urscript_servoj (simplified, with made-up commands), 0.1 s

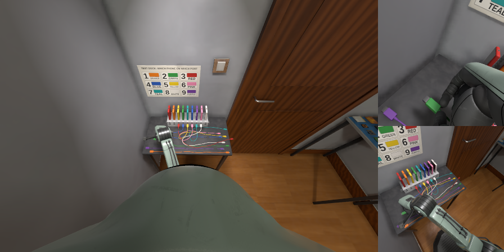R joints -21 3 110 5 -77 17, 537 229 858, -10 23 -97, 98 16 -6, 1, tips 22 41 129, 24 69 130, 8 53 81, -13 50 72. Torso joints 674. Base. Camera 102 1 1644, 58 1 -82, 2 -100 0
servoj([-0.3642, 0.0499, 1.9228, 0.0834, -1.3509, 0.2966])
rq_move(253)
set_thumb([0.022, 0.041, 0.129])
set_index([0.024, 0.069, 0.130])
set_middle([0.008, 0.053, 0.081])
set_ring([-0.013, 0.050, 0.072])
set_torso([0.674])
set_base([0.000, 0.000, 0.0000])

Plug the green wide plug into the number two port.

servoj([-0.3595, 0.0611, 1.9737, 0.0104, -1.4157, 0.4177])
rq_move(255)
set_thumb([0.023, 0.047, 0.126])
set_index([0.025, 0.064, 0.128])
set_middle([0.008, 0.052, 0.078])
set_ring([-0.013, 0.051, 0.070])
set_base([0.000, 0.000, 0.0002])
